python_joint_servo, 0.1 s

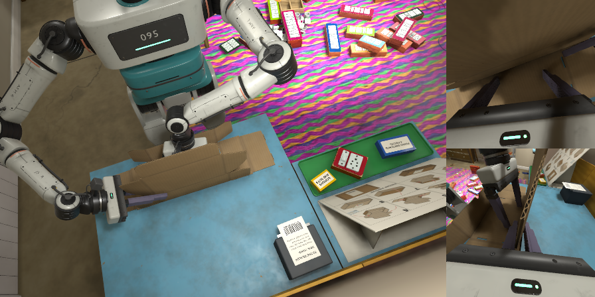R joints 60 56 -76 89 -47 58 -83, 465 -122 75, -3 85 -52, 100 3 0, 18. L joints 92 11 -111 105 -113 68 -92, 433 -18 18, 31 -7 -95, -23 -97 0, 120. Torso joints 340. Base. Camera 811 48 917, -45 6 -89, 30 95 -9
right.servo_j([1.046, 0.973, -1.327, 1.557, -0.813, 1.006, -1.455])
right.gripper.move(0.018)
left.servo_j([1.601, 0.195, -1.932, 1.837, -1.975, 1.191, -1.603])
left.gripper.move(0.120)
torso.move(0.340)
base.move(0.000, 0.000, 0.000)

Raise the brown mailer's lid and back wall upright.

right.servo_j([1.018, 0.966, -1.336, 1.552, -0.832, 0.956, -1.454])
left.servo_j([1.584, 0.193, -1.946, 1.821, -1.988, 1.178, -1.600])
torso.move(0.339)
